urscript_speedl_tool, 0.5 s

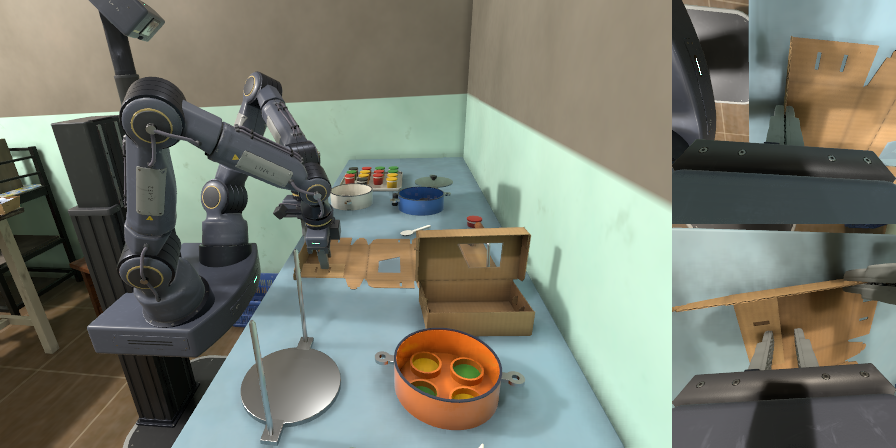R -53 431 841, 4 95 32, 13 -32 94, 26. L -98 423 939, 0 100 0, 99 0 -13, 1. Base. Camera 457, -2 38 93, 100 6 0

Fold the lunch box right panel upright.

speedl(in_tool([0.042, -0.050, -0.105, 0.24, -0.12, 0.75]), a=5) # right
rq_move(201) # right
speedl(in_tool([0.000, 0.000, 0.000, 0.00, 0.00, 0.00]), a=5) # left
rq_move(255) # left
set_base([0.000, 0.000, 0.000])
